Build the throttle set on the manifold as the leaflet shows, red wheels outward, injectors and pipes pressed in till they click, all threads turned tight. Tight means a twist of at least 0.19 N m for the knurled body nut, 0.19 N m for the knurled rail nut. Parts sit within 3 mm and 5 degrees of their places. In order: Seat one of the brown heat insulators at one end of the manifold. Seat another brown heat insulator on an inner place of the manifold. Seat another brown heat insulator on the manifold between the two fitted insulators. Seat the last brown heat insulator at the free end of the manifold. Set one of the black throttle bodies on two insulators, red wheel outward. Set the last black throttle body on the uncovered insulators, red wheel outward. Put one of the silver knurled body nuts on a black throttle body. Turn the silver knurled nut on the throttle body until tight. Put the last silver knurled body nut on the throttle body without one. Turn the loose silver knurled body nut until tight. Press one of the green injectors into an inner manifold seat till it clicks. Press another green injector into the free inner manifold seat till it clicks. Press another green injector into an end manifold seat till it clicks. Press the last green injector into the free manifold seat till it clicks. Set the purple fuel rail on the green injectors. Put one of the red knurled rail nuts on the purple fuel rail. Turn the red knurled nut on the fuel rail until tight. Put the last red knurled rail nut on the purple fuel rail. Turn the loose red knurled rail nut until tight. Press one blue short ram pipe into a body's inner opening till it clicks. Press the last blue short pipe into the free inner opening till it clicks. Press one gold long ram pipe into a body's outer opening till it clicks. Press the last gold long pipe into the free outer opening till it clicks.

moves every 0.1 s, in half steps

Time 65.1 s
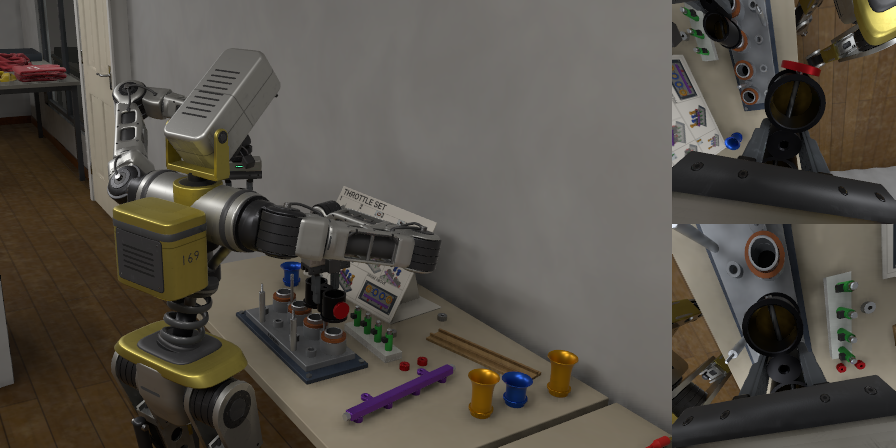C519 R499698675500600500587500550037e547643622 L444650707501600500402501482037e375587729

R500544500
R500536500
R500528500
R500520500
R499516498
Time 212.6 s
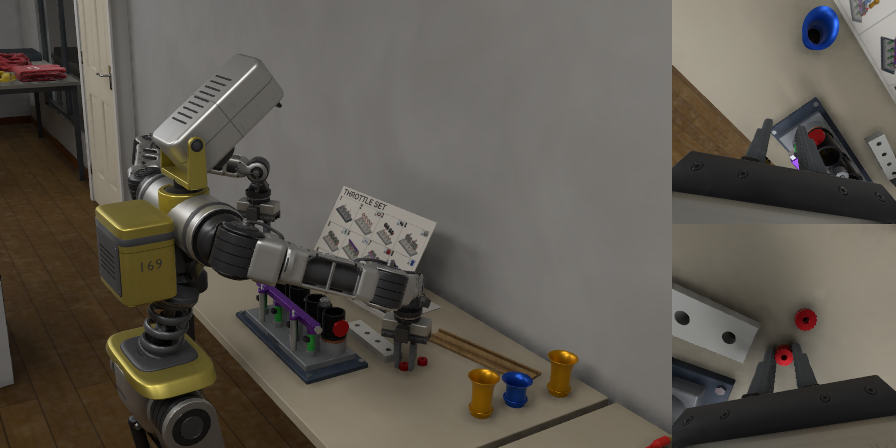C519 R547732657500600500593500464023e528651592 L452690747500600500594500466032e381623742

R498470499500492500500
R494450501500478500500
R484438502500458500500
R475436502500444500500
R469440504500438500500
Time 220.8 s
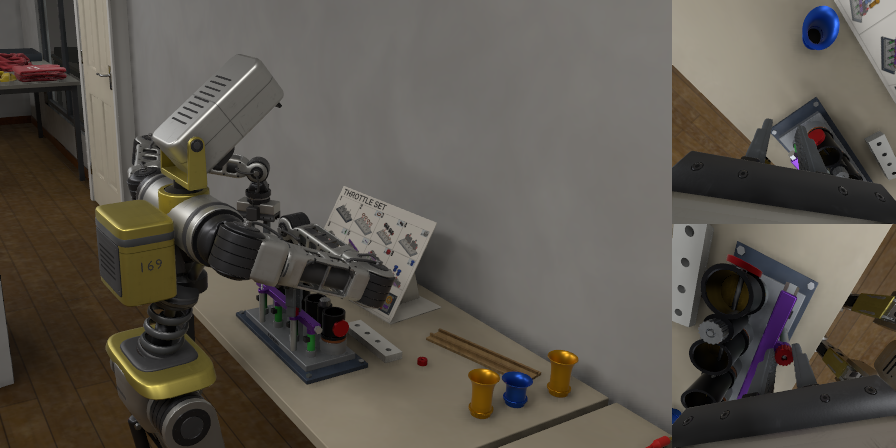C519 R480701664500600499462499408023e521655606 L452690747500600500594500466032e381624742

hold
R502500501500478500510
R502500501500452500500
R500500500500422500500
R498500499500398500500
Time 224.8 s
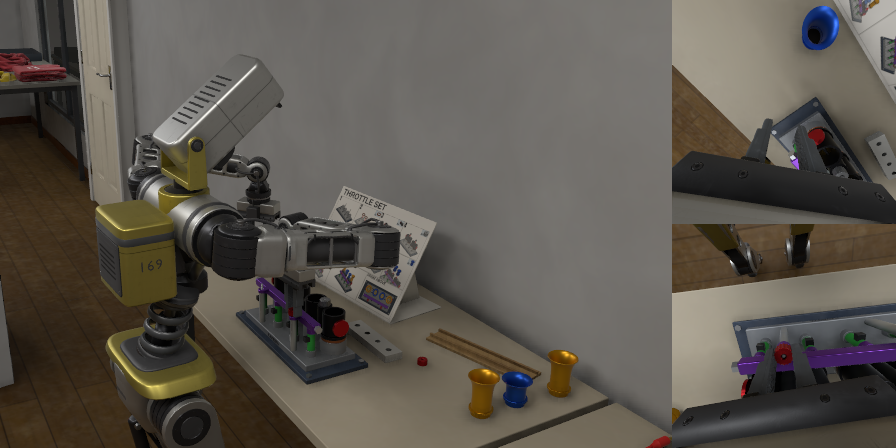C519 R480701664500600499449500586022e525636609 L452690747500600500594500466032e381624742

R500500500499616497500
R500500500498614499500
R500500500500614500500
R499500502499616497500
R499500502498616499500
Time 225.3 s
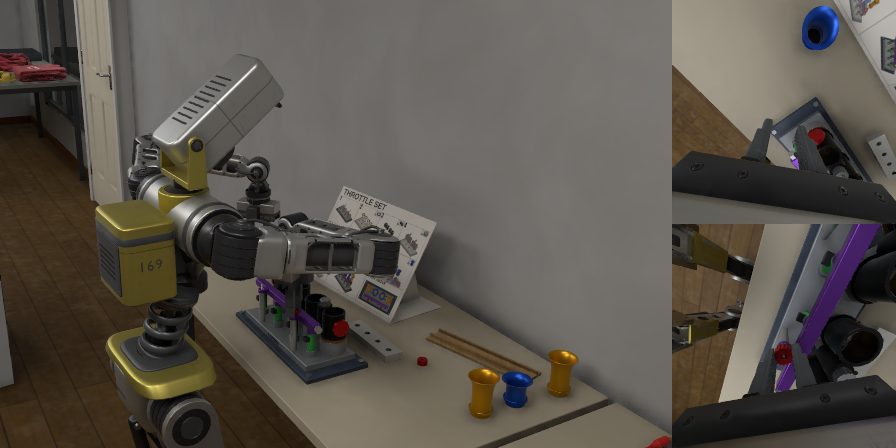C519 R480701664500600499551501586022e525640608 L452690747500600500594500466032e381624742

R499500502500616500500
R499500502501616498500
R499500502501616498500
R499500502501616498500
R499500502499616497500
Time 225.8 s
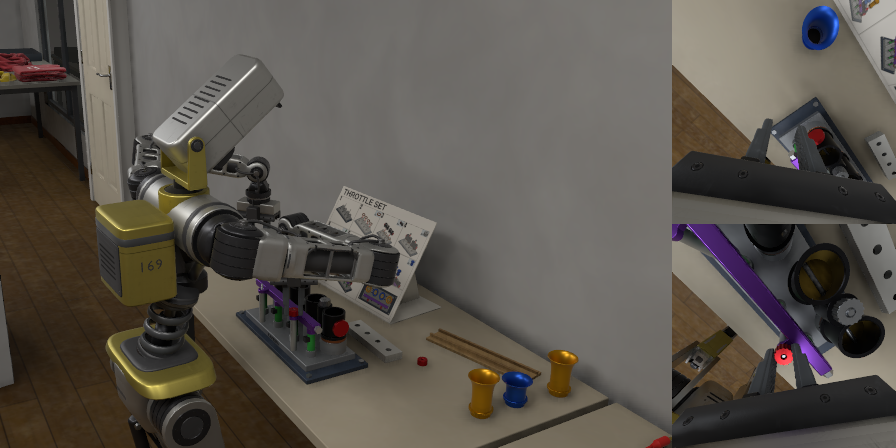C519 R480701664499600499600500495022e524645607 L452690747500600500594500466032e381624742

R501500503499616497500
R501500503499616497500
R501500503499616497500
R501500503499616497500e496514499
R502500501499616497500
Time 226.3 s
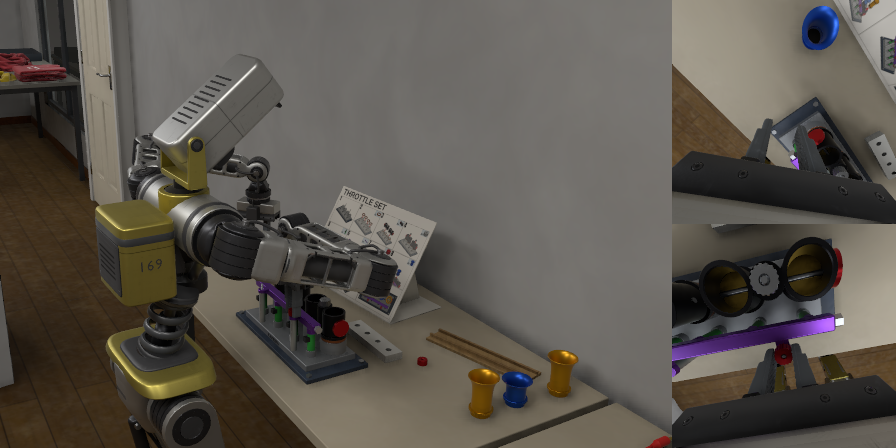C519 R480701664499600500543500410022e523650607 L452689747500600500594500466032e381623742

R502500501499616497500
R502500501499616497500
R502500501498608499500
R502500501498568499500
hold
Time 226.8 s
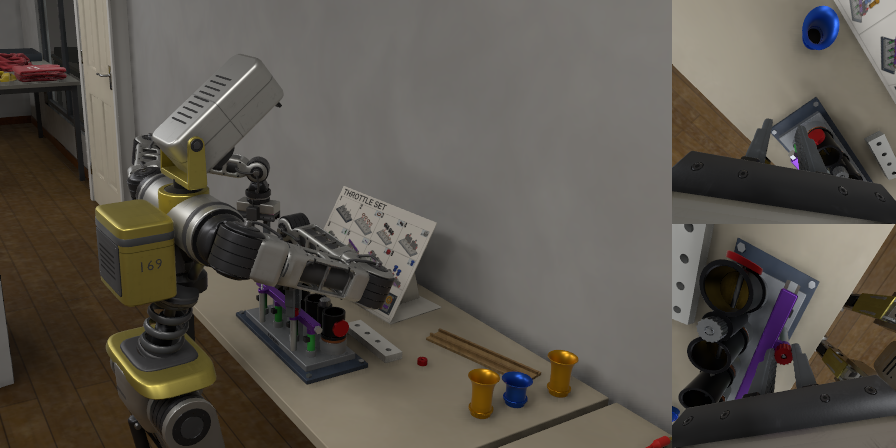C519 R480701664499600500462500408022e521656606 L452690747500600500594500466032e381623742

hold
R502500501498500499500
hold
R502500501498496499511
R502500501498478499500
R500500500498452499500
R498500499500422500500
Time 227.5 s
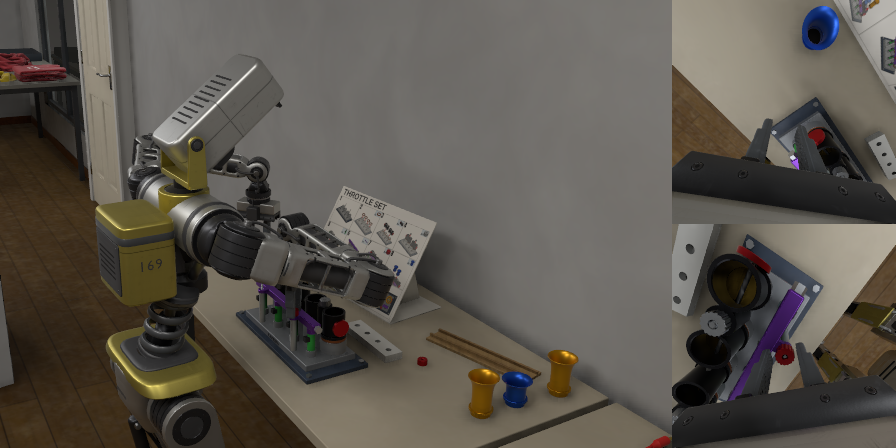C519 R480701665500600499477499403033e522654606 L452690747500600500594500466032e381623742

R498500499499398502500
R501500498499388502500
R500500500500384500500
R500500500500384500500
R500500500499384502500
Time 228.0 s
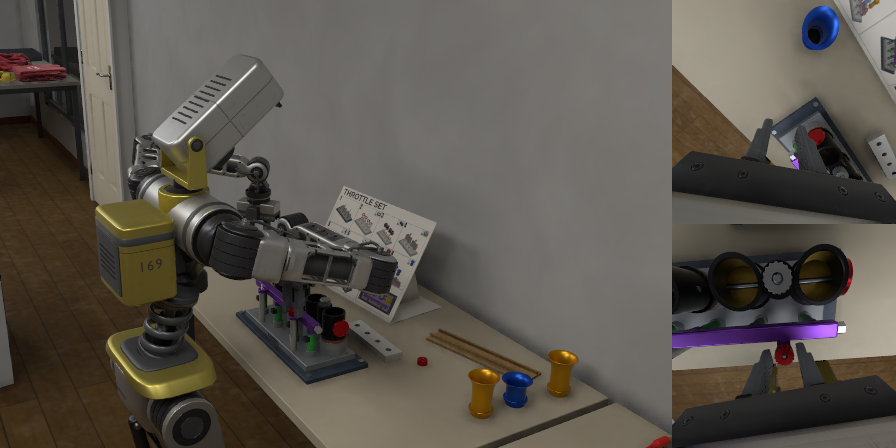C519 R480701664500600499571499430033e523648607 L452690747500600500594500466032e381623742

R500500500499384502500
R500500500501384503500
R500498500501386503500
R500500500500386500500
R500500500500384500500
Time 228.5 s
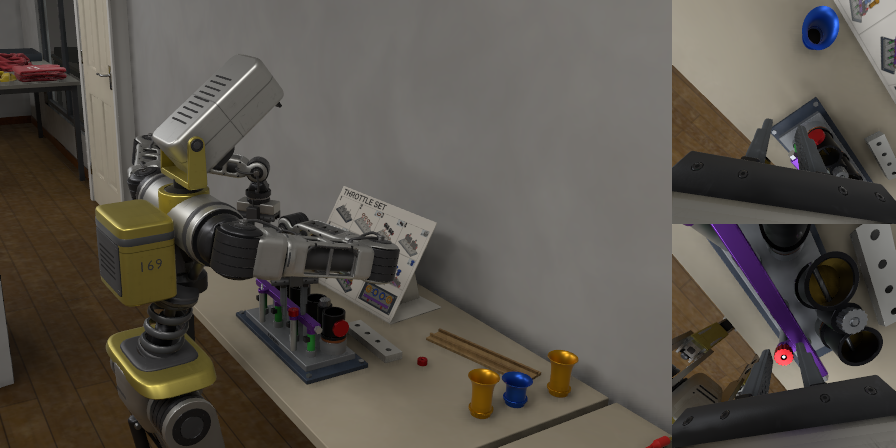C519 R480701664500600499596500529033e524643608 L452690747500600500594500466032e381623742

R500500500499384502500
R500500500501384503500
R500500500501384503500
R500500500500384500500
R500500500500384500500
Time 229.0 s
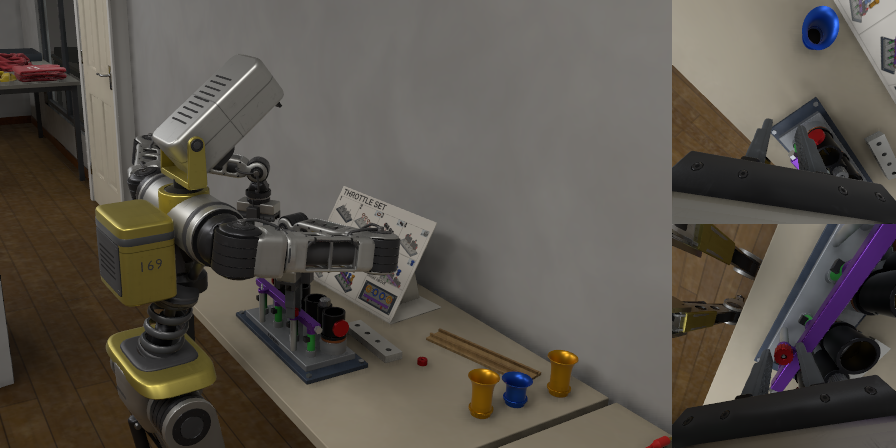C519 R480701664500600499520501598033e525638609 L452690747500600500594500466032e381623742

R500500500499384502500
R500500500499386502500
R500500500502386501500
R500500500502384501500
R500500500500384500500
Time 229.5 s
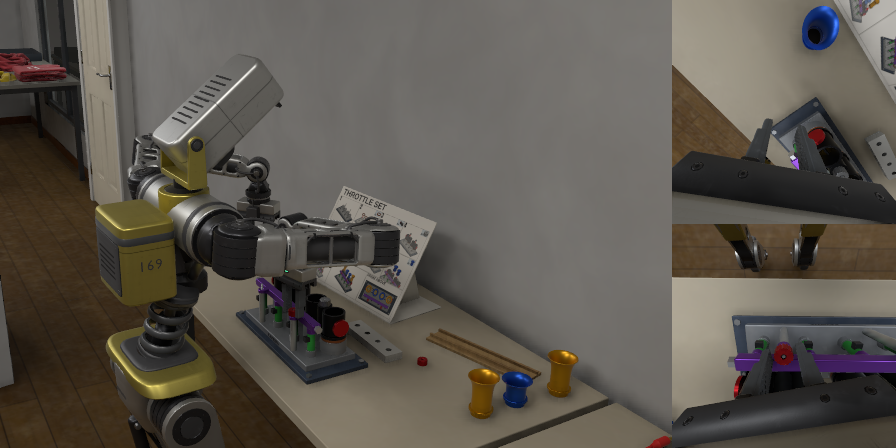C519 R480701664500600500423500564033e525635609 L452690747500600500594500466032e381623742

R500500500499384502500
R500500500499384502500
R500500500500392500500
R500500500500432500500
hold
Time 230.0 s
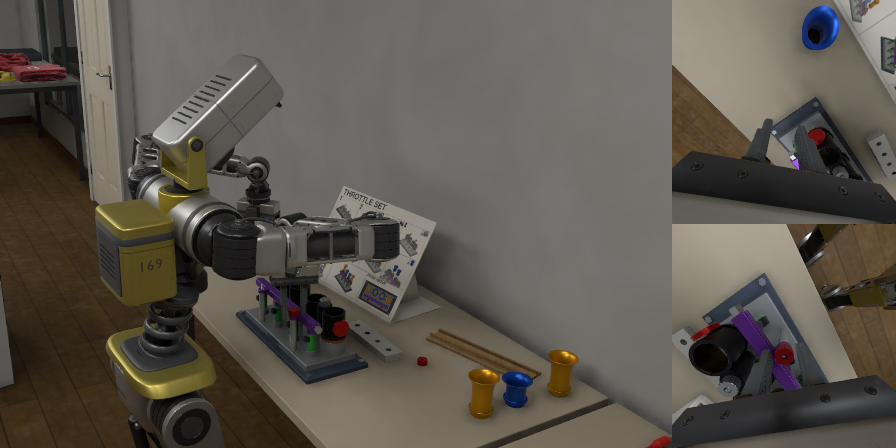C519 R480701664500600499403500476033e525632610 L452690747500600500594500466032e381623742

hold
R500500500500500500500
hold
R500500500500504500467
R500500500500522500500
R500500500500546500500
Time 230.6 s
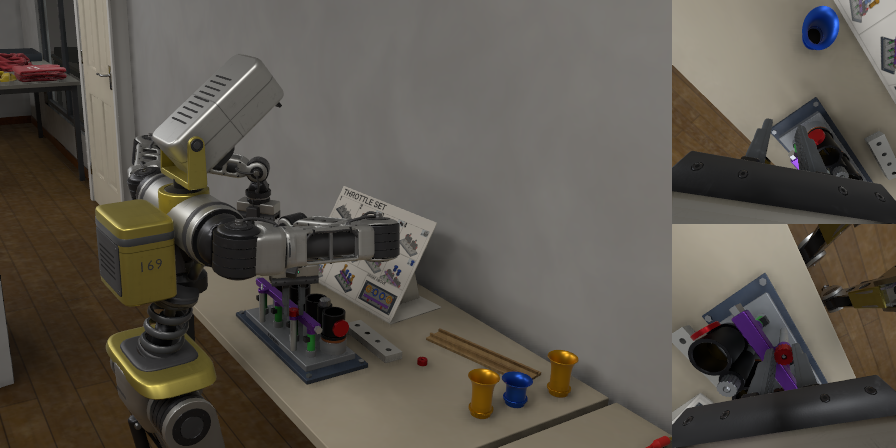C519 R480701664500600499402500481023e525633610 L452690747500600500594500466032e381623742

R500500500500578500500
R500500500501602498500
R500500500499612497500
R500500500498614499500
R500500500500616500500
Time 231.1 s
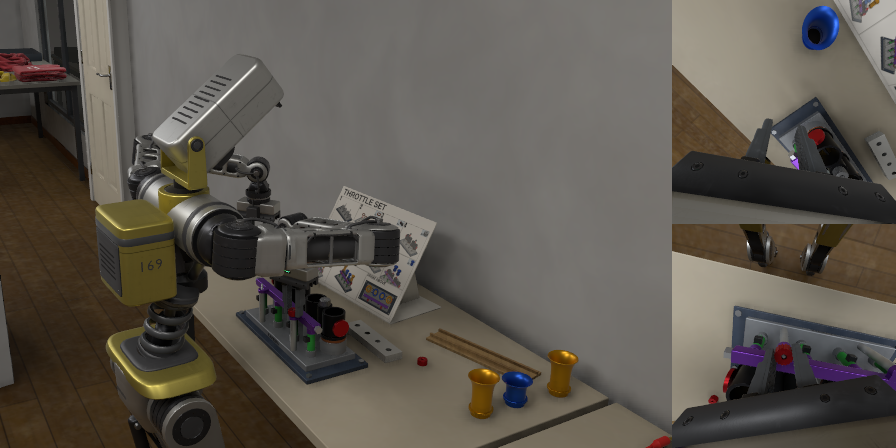C519 R480701664500600499424500565023e525635609 L452690747500600500594500466032e381623742

R500500500499616497500
R500500500498616499500
R500500500500616500500
R500500500500616500500
R500500500498616499500
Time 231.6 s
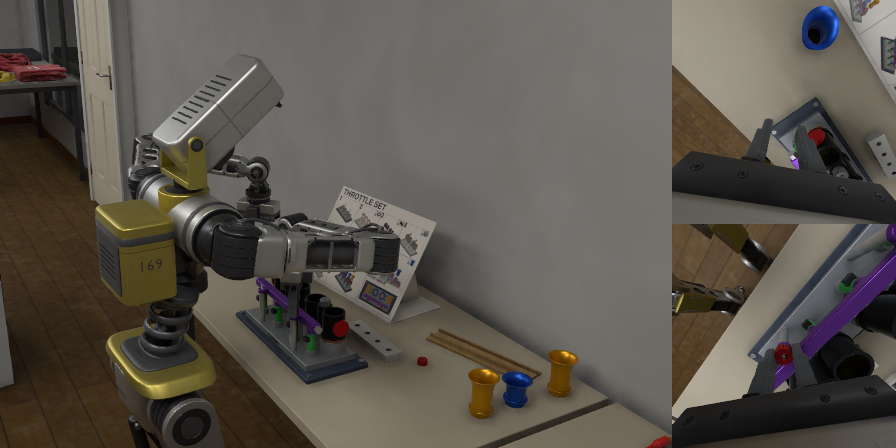C519 R480701664500600499522501598023e525639608 L452690747500600500594500466032e381623742

R500500500499616497500
R500500500501616498500
R499500502501616498500
R499500502500616500500e498510499
R500500500500614500500
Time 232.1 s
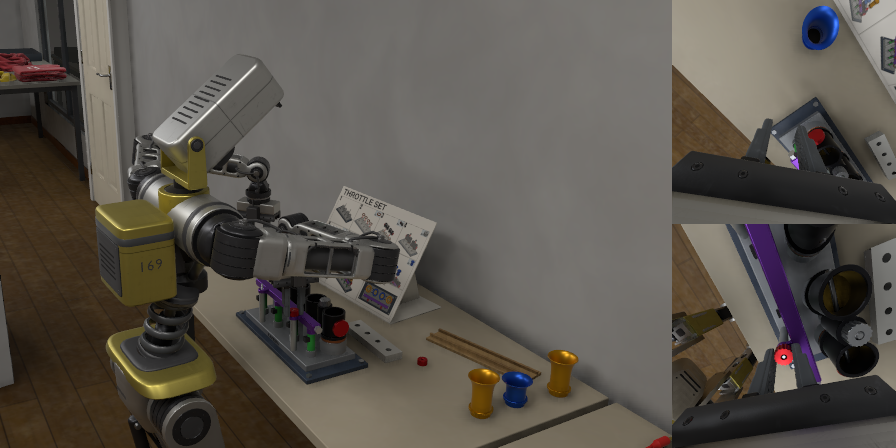C519 R480701664500600499596500527023e525643608 L452690747500600500594500466032e381623742

R500500500501614498500
R500500500501616498500
R500500500499616497500
R500500500498616499500
R500500500498616499500
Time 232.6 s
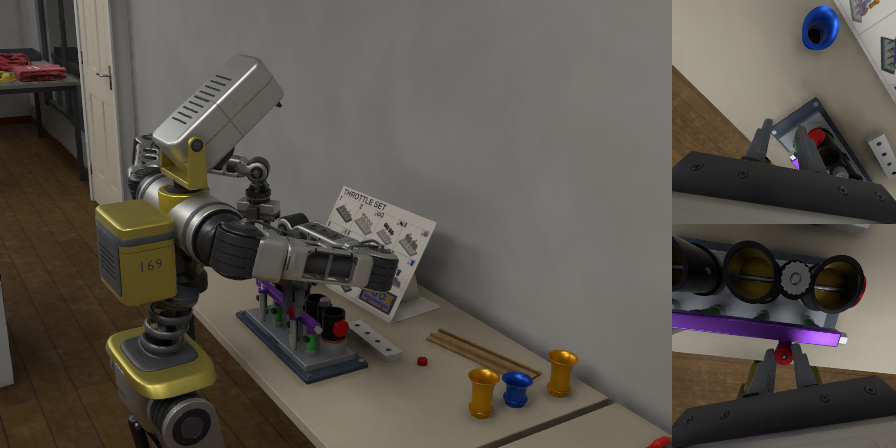C519 R480701664500600499570500428023e524648607 L452690747500600500594500466032e381623742

R500500500498616499500
R500500500498616499500
R500500500498616499500
R500500500498608499500
R500500500498568499500
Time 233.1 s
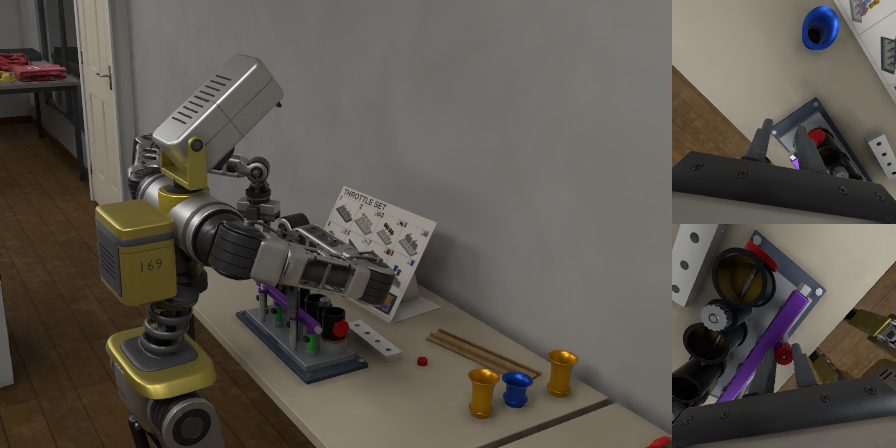C519 R480701664500600499472499404023e522655606 L452690747500600500594500466032e381623742

hold
R500500500500504500500
hold
hold
R500500500500478500510
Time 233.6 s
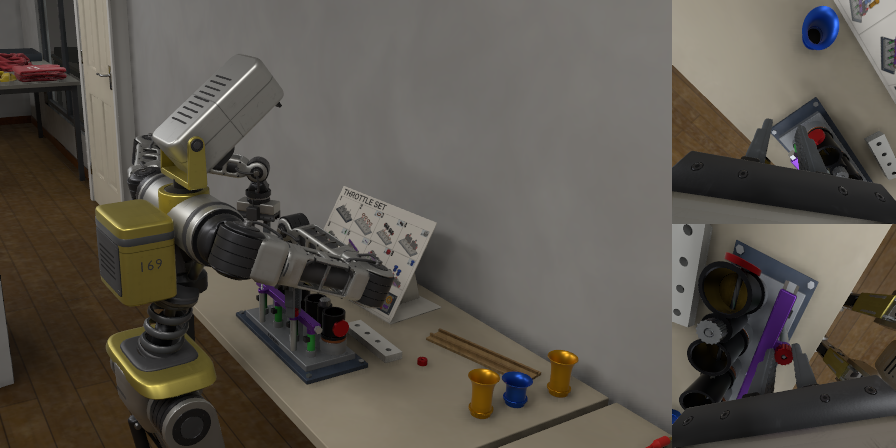C519 R480701664500600499461499408023e521655606 L452690747500600500594500466032e381623742

R500500500500452500500
R500500500500422500500
R500500500499398502500
R500500500499386502500
R500500500501384503500
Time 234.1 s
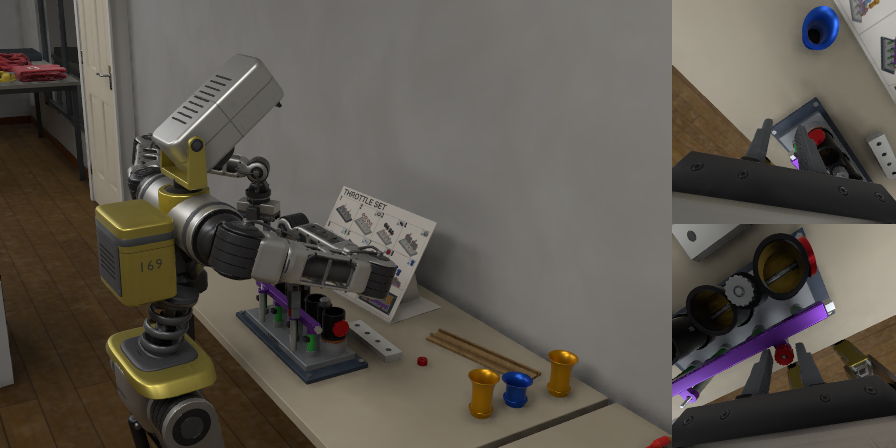C519 R480702664500600499535499406033e523650607 L452690747500600500594500466032e381623742

R500500500502384501500
R500500500500384500500
R500498500500384500500
R500500500499384502500
R500500500499386502500
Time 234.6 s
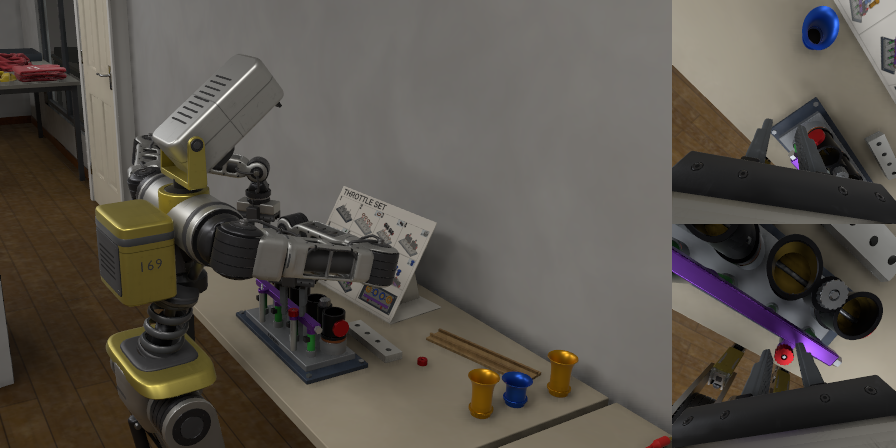C519 R480701664500600499599500487033e524645608 L452690747500600500594500466032e381623742

R500500500502386501500
R500500500502384501500
R500500500499384502500
R500500500499384502500
R500500500500384500500
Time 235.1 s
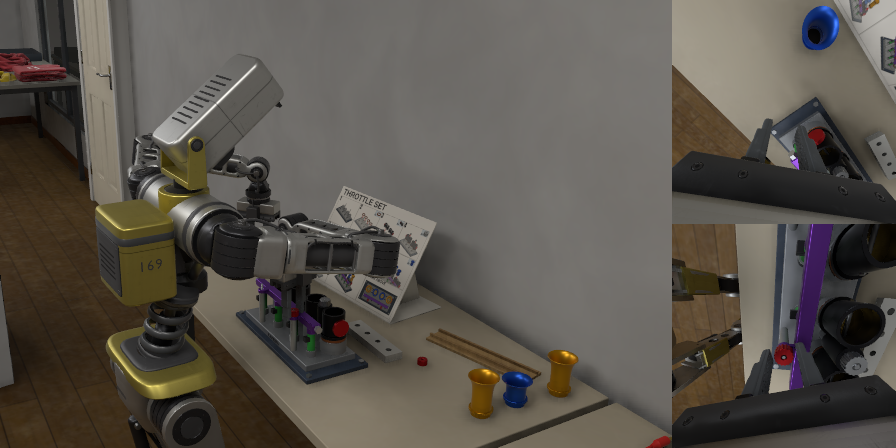C519 R480702664500600499559501581033e525640608 L452690747500600500594500466032e381623742

R500500500500384500500
R499500502499384502500
R500500500499384502500
R500498500502384501500
R500500500501386503500
